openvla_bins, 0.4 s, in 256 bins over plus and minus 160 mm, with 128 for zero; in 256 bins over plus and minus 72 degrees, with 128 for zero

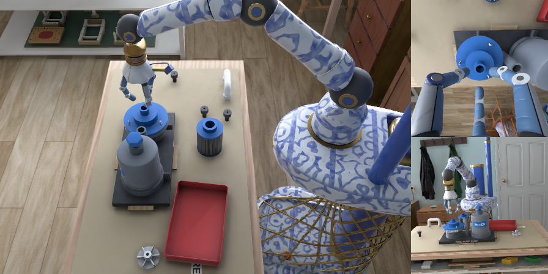R -195 -124 1202, -1 62 78, -51 67 -54, 42, tips 0 -29 147, 25 15 147, -25 15 147. Base. Camera 1874, 0 -62 -78

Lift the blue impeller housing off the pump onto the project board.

127 142 144 128 128 128 77 128 128 128 128 128 128 128 128 128 128 128 128
